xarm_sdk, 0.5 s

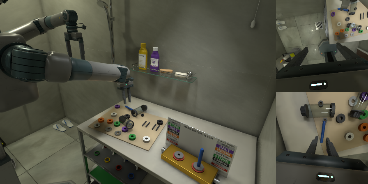R 741 -132 72, -5 -17 -98, -95 30 0, 36. L 490 105 445, 0 0 -100, 0 -100 0, 128. Base. Camera -158 -860 678, 75 52 -41, 57 -82 1
right.set_servo_cartesian([740.7, -132.1, 71.8, 179.9, -10.2, -107.5])
right.set_gripper_position(237)
left.set_servo_cartesian([490.1, 104.5, 445.3, -180.0, 0.1, 0.0])
left.set_gripper_position(850)
base.move(0.0, 0.0, 0.0)

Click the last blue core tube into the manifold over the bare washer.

right.set_servo_cartesian([739.2, -132.9, 40.8, 179.9, -10.2, -107.0])
left.set_servo_cartesian([490.0, 104.5, 445.3, -179.9, 0.1, 0.0])
base.move(0.1, 0.0, 0.0)
